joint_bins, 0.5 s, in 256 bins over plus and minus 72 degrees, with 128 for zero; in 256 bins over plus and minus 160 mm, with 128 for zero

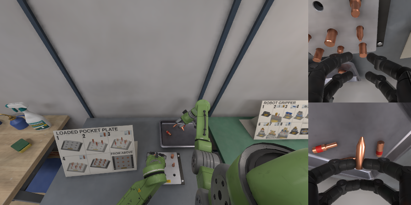R joints 29 -3 57 51 70 -127 -90, 535 -334 87, 24 34 -91, -39 89 23, 7, tips 19 -12 130, 18 11 130, -18 6 129, -18 -6 129. L joints -61 -40 60 89 8 -99 -25, 351 -102 93, 53 -19 -82, 41 91 5, 22, tips 18 19 147, 18 -19 146, -18 -19 147, -18 18 146. Torso joints 783. Base. Camera 112 -23 775, 70 -19 -68, -27 -96 0

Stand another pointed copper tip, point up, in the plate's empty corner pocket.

136 130 128 117 143 140 177 0 128 128 128 128 128 128 128 128 128 128 128 128 146 148 131 115 146 127 110 44 128 128 128 128 128 128 128 128 128 128 128 128 131 128 128 128
